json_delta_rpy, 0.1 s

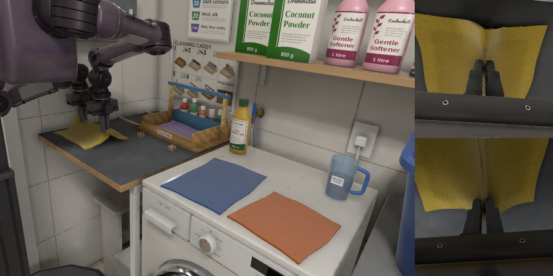R 336 103 908, 6 0 -100, 100 -1 6, 6. L 336 267 909, 5 0 -100, 100 0 5, 4. Base. Camera -294 -907 1321, 74 57 -35, 63 -77 8

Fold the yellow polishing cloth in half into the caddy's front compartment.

{"right": {"position": {"x": 4.7, "y": -4.4, "z": 9.7}, "rotation": {"roll": -0.3, "pitch": -1.0, "yaw": -0.1}, "grip": 0.07}, "left": {"position": {"x": 4.3, "y": -4.4, "z": 10.4}, "rotation": {"roll": 0.2, "pitch": -1.4, "yaw": 0.1}, "grip": 0.00}}
